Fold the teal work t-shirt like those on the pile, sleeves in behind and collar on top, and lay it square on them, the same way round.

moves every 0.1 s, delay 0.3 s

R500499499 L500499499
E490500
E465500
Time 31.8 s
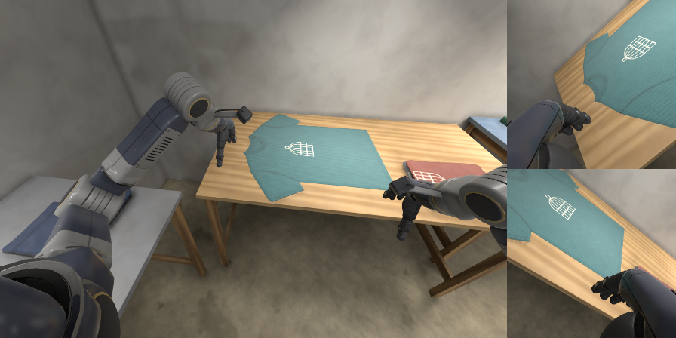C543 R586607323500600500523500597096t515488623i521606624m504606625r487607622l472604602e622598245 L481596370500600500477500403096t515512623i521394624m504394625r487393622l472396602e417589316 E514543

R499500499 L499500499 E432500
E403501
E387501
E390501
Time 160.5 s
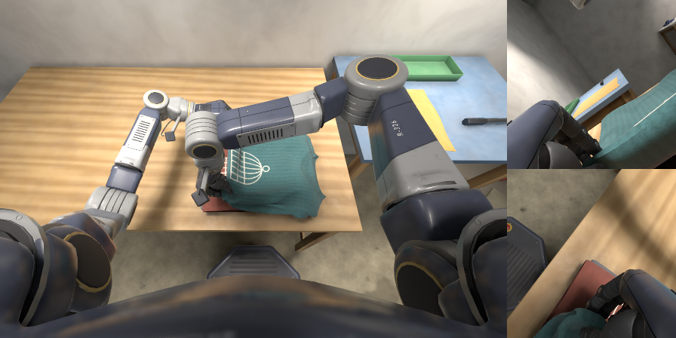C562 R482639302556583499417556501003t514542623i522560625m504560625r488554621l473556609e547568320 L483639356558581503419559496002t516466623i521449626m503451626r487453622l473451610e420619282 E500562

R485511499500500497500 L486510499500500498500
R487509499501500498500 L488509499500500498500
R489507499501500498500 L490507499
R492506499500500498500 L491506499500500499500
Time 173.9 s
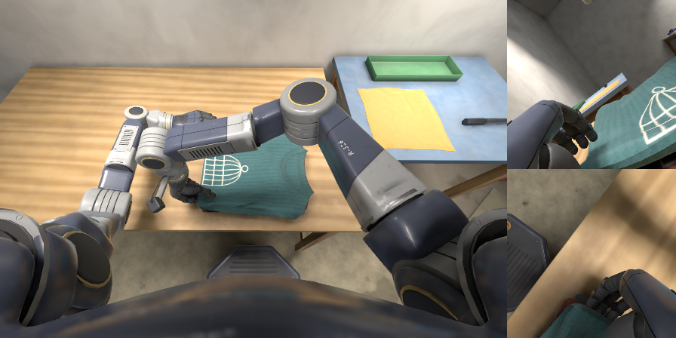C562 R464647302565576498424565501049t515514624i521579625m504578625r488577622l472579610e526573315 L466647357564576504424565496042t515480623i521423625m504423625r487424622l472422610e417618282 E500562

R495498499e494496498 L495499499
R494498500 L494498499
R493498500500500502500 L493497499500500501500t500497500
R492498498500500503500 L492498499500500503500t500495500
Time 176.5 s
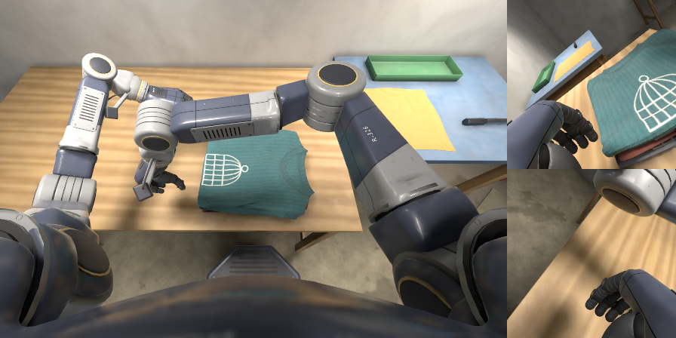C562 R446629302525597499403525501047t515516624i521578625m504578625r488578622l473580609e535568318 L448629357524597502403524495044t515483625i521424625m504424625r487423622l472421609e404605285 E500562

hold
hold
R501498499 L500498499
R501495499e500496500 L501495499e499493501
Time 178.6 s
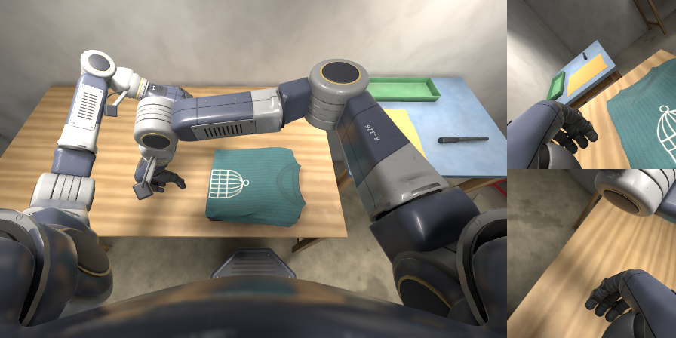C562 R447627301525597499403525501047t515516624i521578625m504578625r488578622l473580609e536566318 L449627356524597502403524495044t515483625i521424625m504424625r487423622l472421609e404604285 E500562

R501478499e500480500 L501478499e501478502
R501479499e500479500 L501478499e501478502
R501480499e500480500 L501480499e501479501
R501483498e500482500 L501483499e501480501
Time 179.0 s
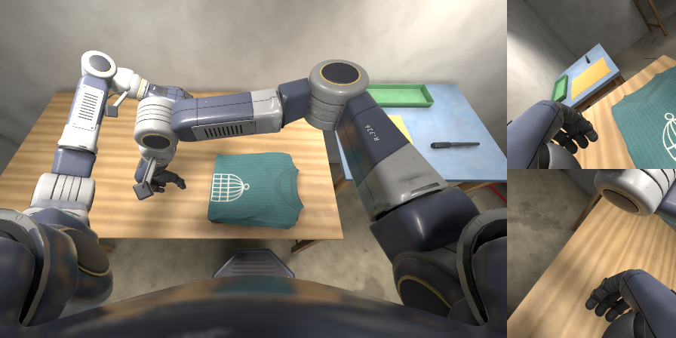C562 R447627302525597499403525501047t515516624i521578625m504578625r488578622l473580609e536566318 L449627356524597502403524495044t515483625i521424625m504424625r487423622l472421609e404604285 E500562

R502488498e500486500 L501487498e501484500
R502493499e500493500 L501493498e501491501
hold
R501499499
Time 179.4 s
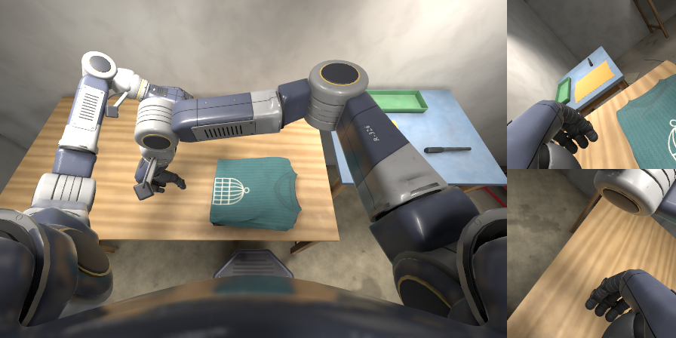C562 R447629301525597499403525501047t515516624i521578625m504578625r488578622l473580609e536567318 L449628356524597502403524495044t515483625i521424625m504424625r487423622l472421609e404604285 E500562

hold
hold
hold
Re500509499
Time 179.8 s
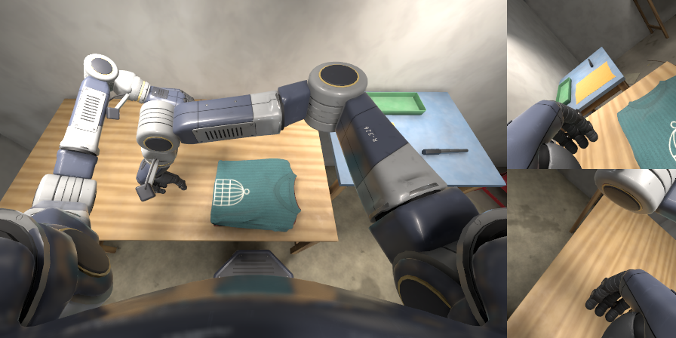C562 R447629302525597499403525501047t515516624i521578625m504578625r488578622l473580609e536568318 L449629356524597502403524495044t515483625i521424625m504424625r487423622l472421609e404605285 E500562

Re501523497
Re500533494
Re498536491
Re497535489
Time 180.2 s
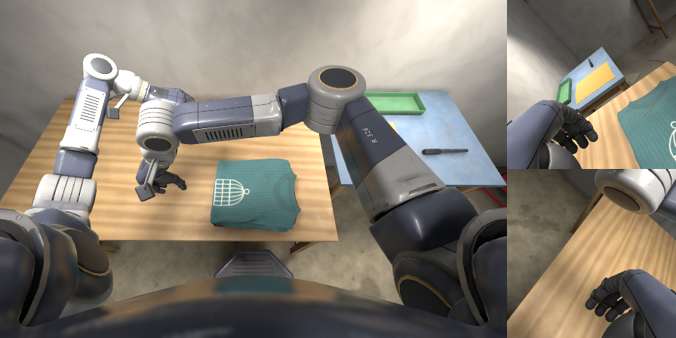C562 R447629301525597499403525501047t515516624i521578625m504578625r488578622l473580609e536573318 L449629356524597502403524495044t515483625i521424625m504424625r487423622l472421609e404605285 E500562

Re495534487
R501499498e494532485
Re492530483
Re491528482
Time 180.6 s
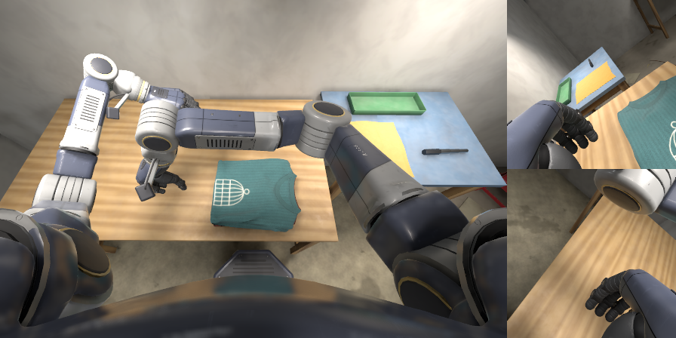C562 R447629302525597499403525501047t515516624i521578625m504578625r488578622l473580609e535588313 L449629356524597502403524495044t515483625i521424625m504424625r487423622l472421609e404605284 E500562

Re490525481
Re490523480
Re489521479
Re488519478
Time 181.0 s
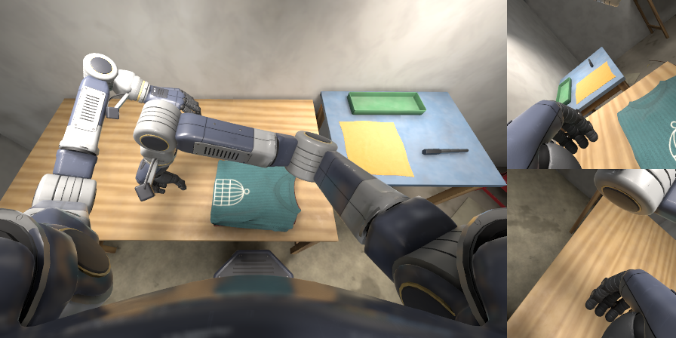C562 R447629301525597499403525501047t515516624i521578625m504578625r488578622l473580609e531601305 L449629356524597502403524495044t515483625i521424625m504424625r487423622l472421609e404605285 E500562

R501499499e487517478
Re487514478
Re487512478
R502500499t500492500i500507500m500508500r500508500l500508500e490509482
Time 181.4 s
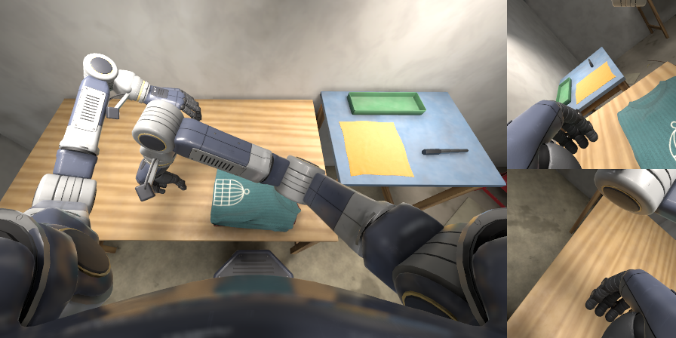C562 R447629302525597499403525501047t515516624i521578625m504578625r488578622l473580609e526610295 L449629356524597502403524495044t515483625i521424625m504424625r487423622l472421609e404605285 E500562

R504501498500501500500t500484500i500516500m500516500r500516500l500512499
R507501498500503501500t500477500i500522500m500522500r500522500l500515496
R510501498501504501500t500481499i500520499m500520500r500521500l501512495
R513503496501505501500t500488498l500509496
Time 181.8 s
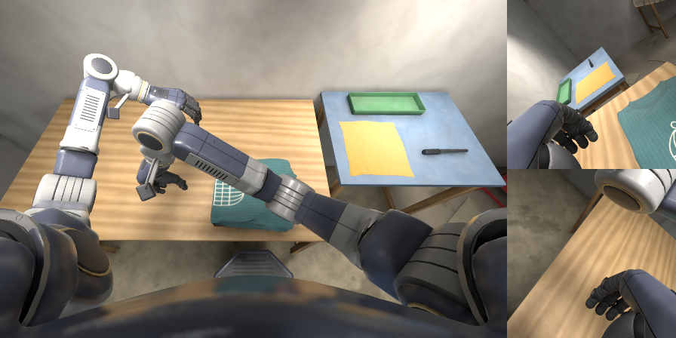C562 R448630301525597499403525502063t515508625i521586626m504586626r488586622l472589609e523615288 L449629356524597502403524495044t515483625i521424625m504424625r487423622l472421609e404605285 E500562

R516504495500506502500r500505499
R518506495500507502500l499506497
R521507495501508502500
R524509493501510502500
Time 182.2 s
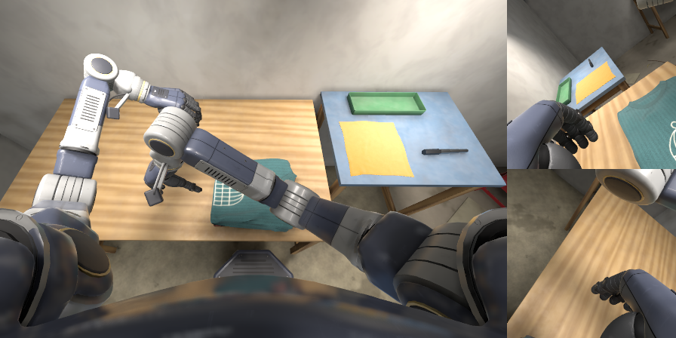C562 R453631300522597497403523510096t515488623i521604625m504606626r488607622l472601604e528619285 L449629356524597502403524495044t515483625i521424625m504424625r487423622l472421609e404605285 E500562

R527510492500511502500
R529512492500512502500
R529514491501513502500
R529514490501513502500
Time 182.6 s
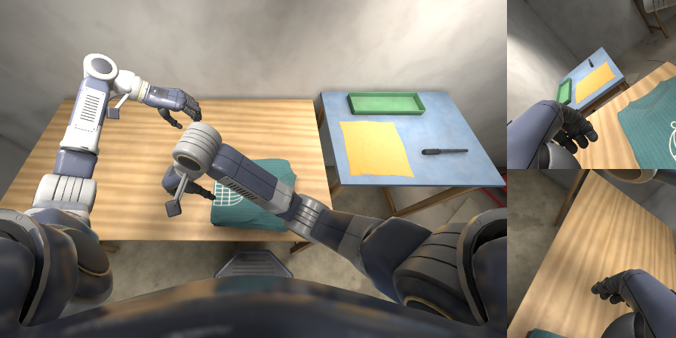C562 R463635298518598495405519524096t515488623i521604625m504606626r488607621l472604602e537626278 L449629356524597502403524495044t515483625i521424625m504424625r487423622l472421609e404605285 E500562

R529514490501513502500
R529516489501513502500
R528516489502513502500
R528516489502513501500
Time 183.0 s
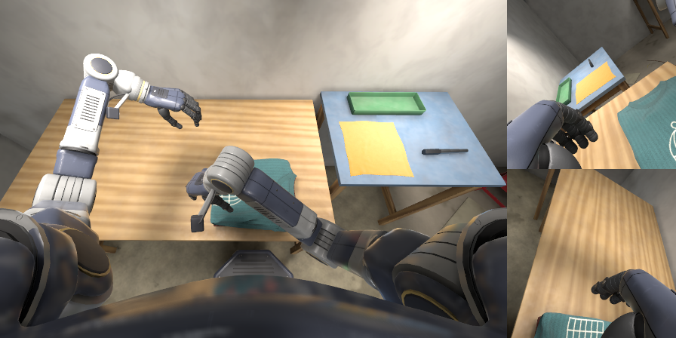C562 R475642294513599493411515543096t515488623i521604625m504606626r488607621l472604602e548634263 L449629356524597502403524495044t515483625i521424625m504424625r487423622l472421609e404605285 E500562

R527517489501513501500
R526518489501513502500
R525518489502514502500
R524518488502514501500e523489456
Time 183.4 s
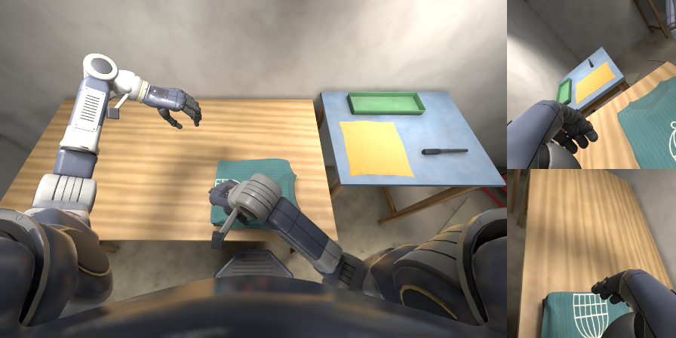C562 R487649290509599493422512561096t515488623i521604625m504606626r488607621l472604602e559636243 L449629357524597502403524495044t515483625i521424625m504424625r487423622l472421609e404605285 E500562

R524518486502513501500e523486459
R524518486502513501500
R523518485502513501500
R522517484502513501500
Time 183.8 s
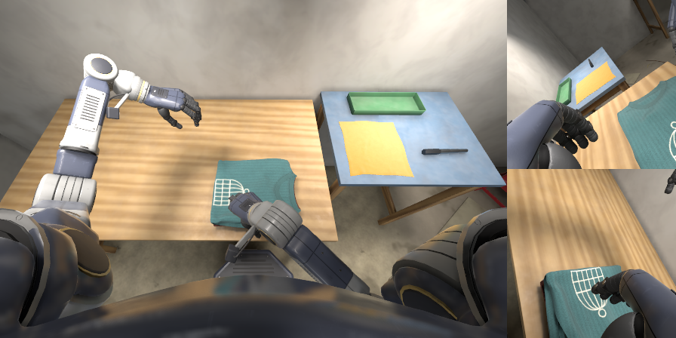C562 R497657285505600494436508576096t515488623i521604625m504606626r488607621l472604602e569631223 L449629357524597502403524495044t515483625i521424625m504424625r487423622l472421609e404605285 E500562

R522518484502513501500
R522520485502514501500
R522521484502514501500
R521522484502513501500
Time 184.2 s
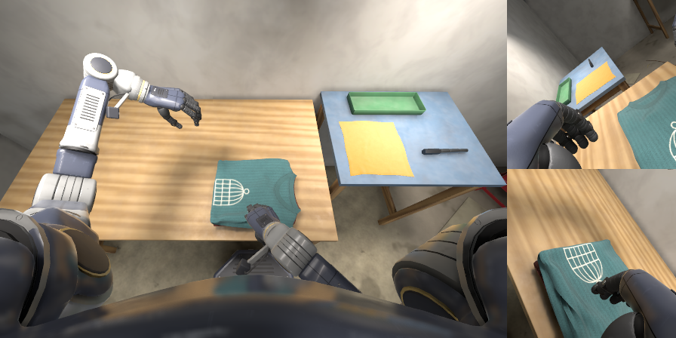C562 R507665279502600496453505588096t515488623i521604625m504606626r488607621l472604602e577620206 L449629357524597502403524495044t515483625i521424625m504424625r487423622l472421609e404605285 E500562

R520524484502513500500
R519527485502514500500
R517529486502513501500
R514531488501512500500
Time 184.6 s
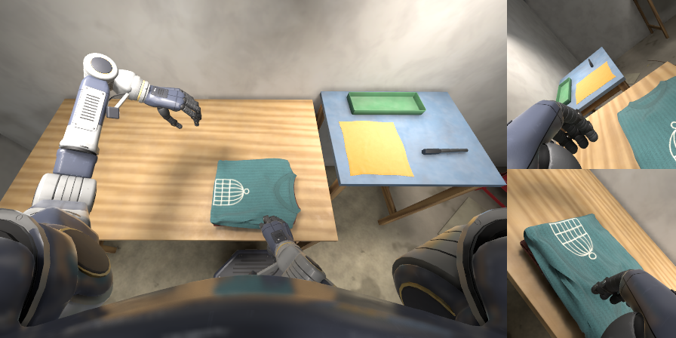C562 R516675273501600498472502596096t515488623i521604625m504606626r488607621l472604602e578608193 L449629357524597502403524495044t515483625i521424625m504424625r487423622l472421609e403605285 E500562

R510533491500510500500
R507532494500508500500e482504498
R506528497500506500500
R505525498501505500500
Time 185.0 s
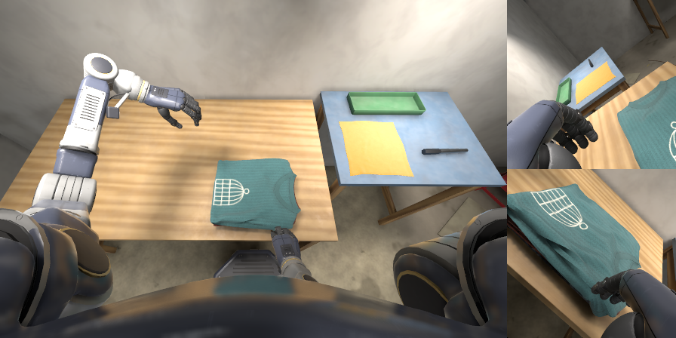C562 R522689268500600500490500599096t515488623i521604625m504606626r488607621l472604602e569603186 L449629357524597502403524495044t515483625i521424625m504424625r487423622l472421609e404605286 E500562

R503522498501504500500
R502518498500502500500
R501515499500501500500
R501512499500501500500
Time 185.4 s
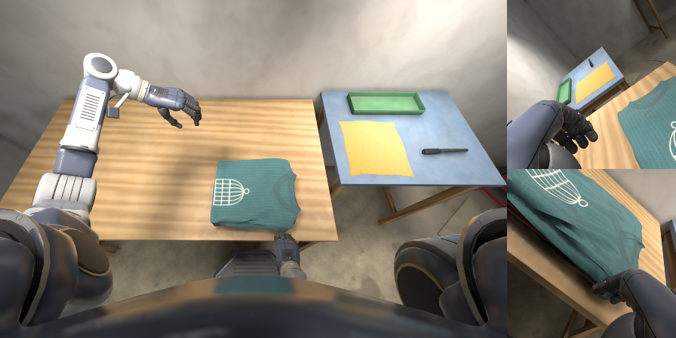C562 R524701267500600500498500600096t515488623i521604625m504606626r488607621l472604602e562606187 L449629357524597502403524495044t515483625i521424625m504424625r487423622l472421609e404605285 E500562

R501508499500501500500
R501504499
hold
hold
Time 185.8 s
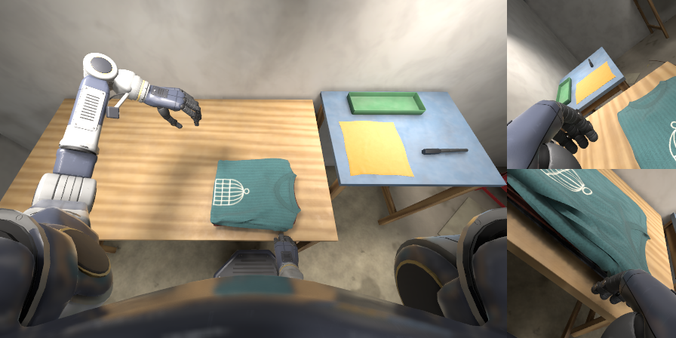C562 R524706267500600500500500600096t515488623i521604625m504606626r488607621l472604602e560608188 L449629357524597502403524495044t515483625i521424625m504424625r487423622l472421609e404605286 E500562

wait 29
R501500500
R501500502
R500500503
R500499504
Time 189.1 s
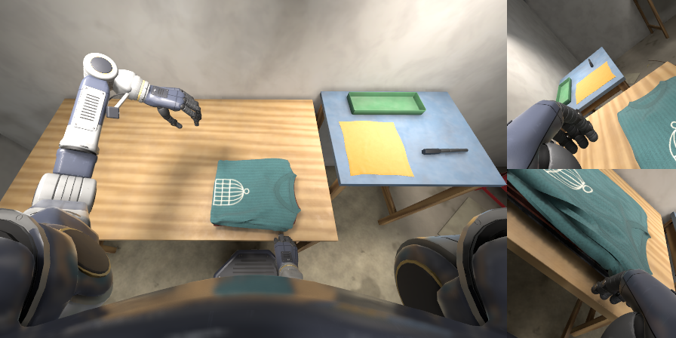C562 R525707267500600500500500600096t515488623i521604625m504606626r488607621l472604602e560608189 L449629357524597502403524495044t515483625i521424625m504424625r487423622l472421609e404605286 E500562

R501499506
R501499507
R501499507
R501499507
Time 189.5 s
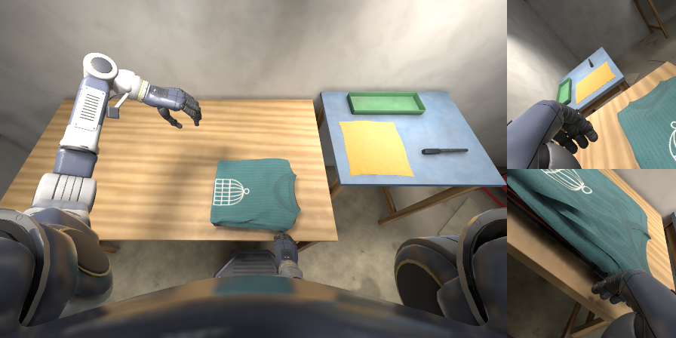C562 R524707269500600500500500600096t515488623i521604625m504606626r488607621l472604602e560610190 L449629357524597502403524495044t515483625i521424625m504424625r487423622l472421609e404605286 E500562

R501499507
R501499507
R501499507
R500499506
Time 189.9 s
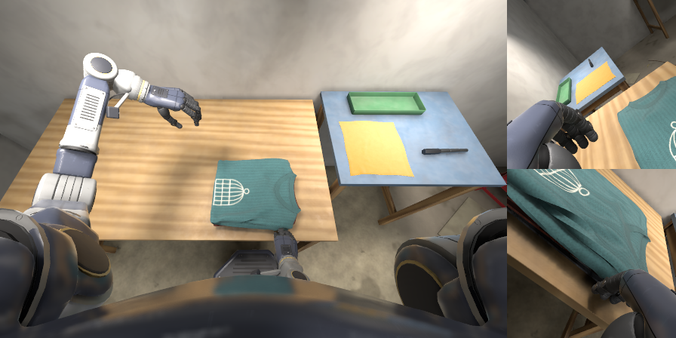C562 R525706273500600500500500600096t515488623i521604625m504606626r488607621l472604602e561612191 L449629357524597502403524495044t515483625i521424625m504424625r487423622l472421609e404605285 E500562

R500499506
R501499506
R501499504
R500500502
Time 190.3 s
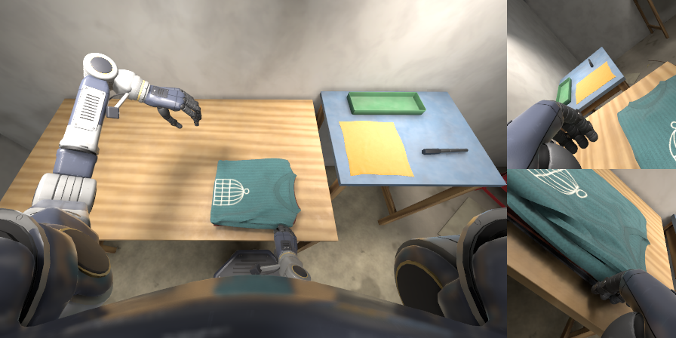C562 R524706276500600500500500600096t515488623i521604625m504606626r488607621l472604602e561613193 L449629357524597502403524495044t515483625i521424625m504424625r487423622l472421609e404605285 E500562

Rm501502499
hold
Rm501503499
hold
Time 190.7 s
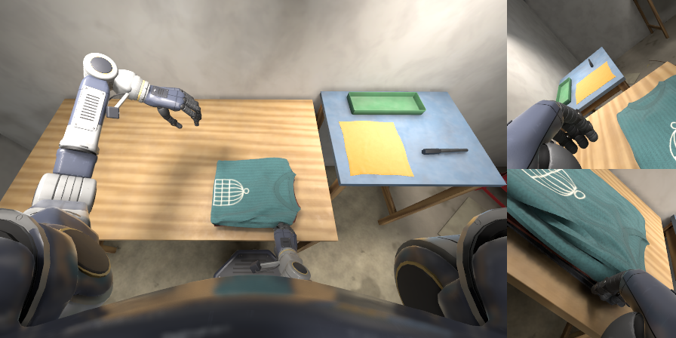C562 R524706277500600500500500600096t515488623i521604625m504605625r488607621l472604602e561614194 L449629357524597502403524495044t515483625i521424625m504424625r487423622l472421609e404605286 E500562

hold
Rm501503499
hold
hold
Rm500503500
hold
hold
hold
Rm500501500
hold
hold
hold
hold
hold
Rm500501499
hold
hold
Rm500501500
hold
hold
hold
hold
Rm501501500
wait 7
Rm500500499
Rm499500500
R501499498 Lt500508500i500492500m500492500r500491500l500491500
R501499496m500501500 L500500498500499500500t500517500i500483500m500483500r500484500l500485498
R501499492 L498500497500498501500t500523499i500477500m500478500r500480500l500481495
R502499487 L497500495500496501500t500521498i500482499m500479500r500481500l500484494
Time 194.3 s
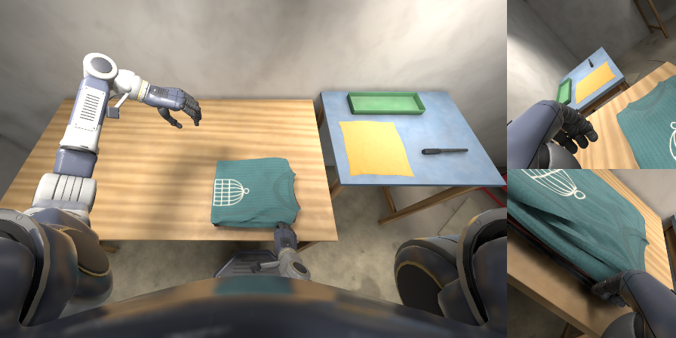C562 R524706277500600500500500600096t515488623i521604625m504606625r488607621l472604602e561614194 L449629357524597502403524495048t515485625i521422625m504422625r487421622l472418609e404605285 E500562

R503497486 L495500494500494501500
R504495486 L492500493500493502500t500506499i500494499r500492499l500496498
R507490490499500500500m500499500 L491501491500491503500m500498500
R512483494 L490501490499489503500
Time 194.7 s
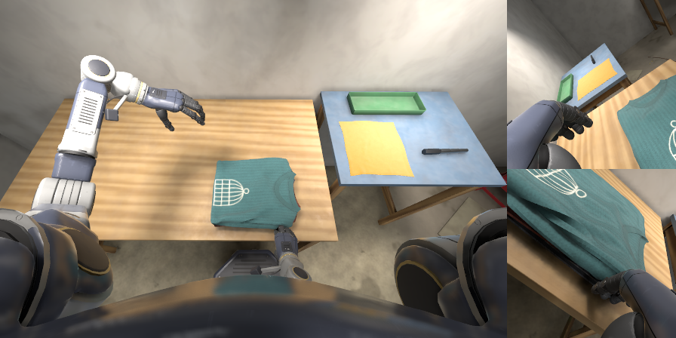C562 R525705273500600500500500600096t515488623i521604625m504607625r488607621l472604602e561611191 L447629355523597503403523489096t515510623i521398625m504396626r487397622l472397603e403607282 E500562

R515478497 L489501491499489503500
R516475498 L490501491499490503500
R518474499 L492501491499491503500
R519474499 L492501492499492503500e497503487
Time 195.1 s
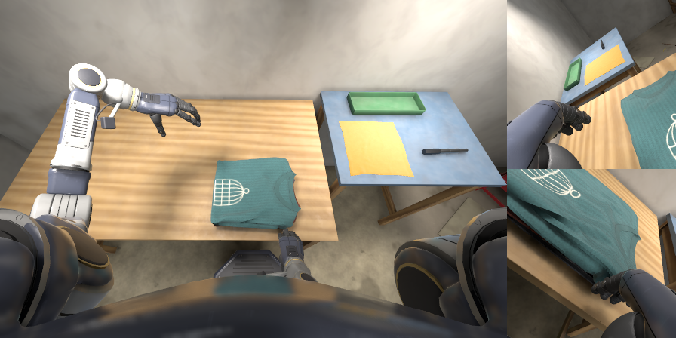C562 R530698270500600499500501600096t515488623i521604625m504606625r488607621l472604602e565605187 L442630352518598505405519474096t515512623i521394624m504394626r487393621l472396602e401611275 E500562

R519474499 L492501493499492503500e497502487
R520475499 L491501492499491503500
R522477500e524483499 L490501491499491502500
R523479501e525484501 L490501491499491502500
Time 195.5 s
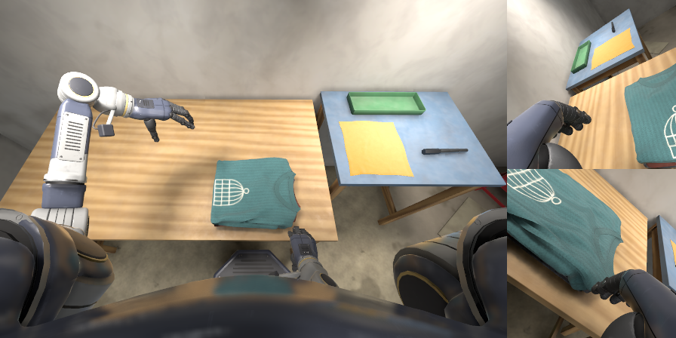C562 R537687270500600499500501600096t515488623i521604625m504606625r488607621l472604602e574598185 L437631349513599506409514461096t515512623i521394624m504394626r487393621l472396602e400613269 E500562

R524479502e525482501 L491501492498491503500
R524480503e525481502 L491501492498491503500
R520485502499500500500e503485495 L492501493499492502500
R514491502e462493480 L495501495499495501500
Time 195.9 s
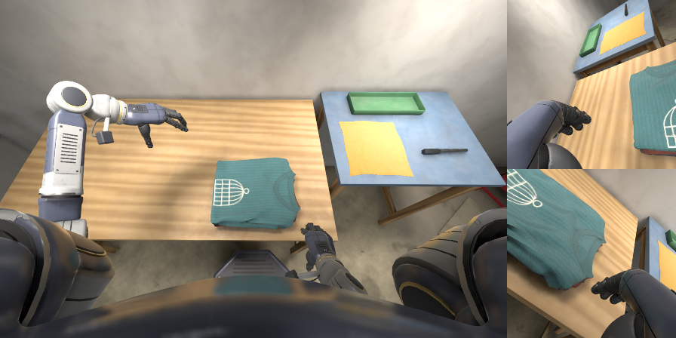C562 R548676271500600499500501600096t515488623i521604625m504606625r488607621l472604602e585590185 L433632346508600505415510448096t515512623i521394624m504394626r487393621l472396602e401615264 E500562

R510492503501500500500e442498477 L496500496499497501500
R508492503e452499485 L495500496500497501500
R508493502e469500493 L496500497500497501500
R509494502e481501497 L499500498500497501500
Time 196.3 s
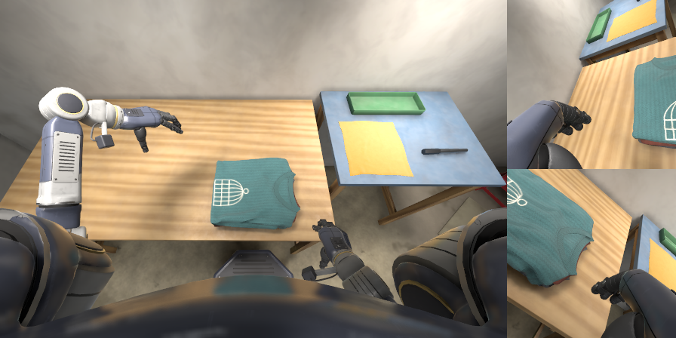C562 R554671272499600499500501600096t515488623i521604625m504606625r488607621l472604602e574586179 L429632344506600504420507440096t515512623i521394624m504394626r487393621l472396602e401617260 E500562

R515492504e494501499 L498500497499496501500
R522488506e506500501 L495500494498494501500
R525486508e515501503 L493501493498493502500
R526485509e519501504 L493501493499493502500
